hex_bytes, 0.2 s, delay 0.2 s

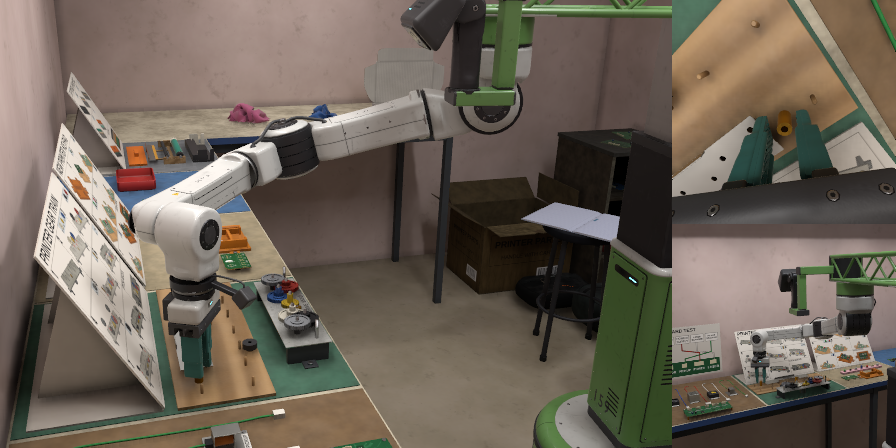R -206 590 989, 0 100 0, -19 0 -98, 25. Base. Camera 626, 1 34 94, 100 -2 0

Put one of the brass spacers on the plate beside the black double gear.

800800800800800800FF9800800800
